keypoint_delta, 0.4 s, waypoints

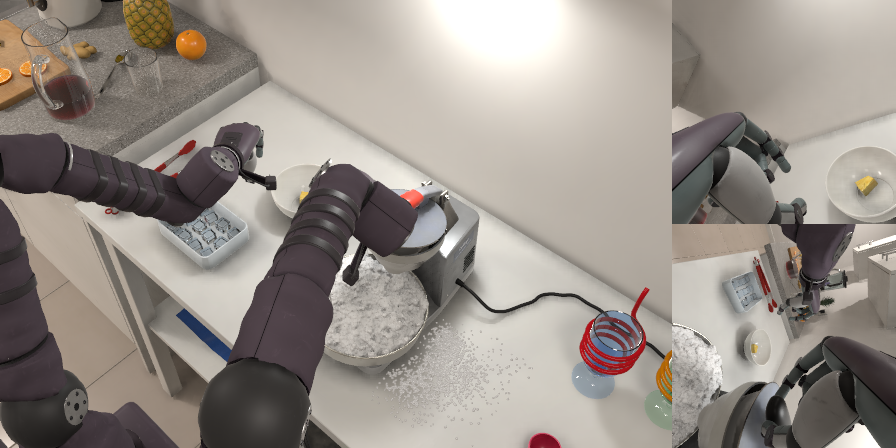R 53 880 775, 41 80 44, -73 0 69, 15, tips 16 19 140, 16 59 140, 7 38 66, -9 36 57, -23 36 52. L -167 970 1003, 7 91 41, -16 42 -89, 18, tips 15 -18 139, 15 -66 141, 7 -35 80, -9 -33 70, -23 -32 62. Camera 1175, -1 75 66, 100 1 0

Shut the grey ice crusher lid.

R499521498486505505507505486t500520495i501481492m500500500r500499500l500500500 L500500500500498504499502496t500500500i500499500m500500500r500500500l500500500
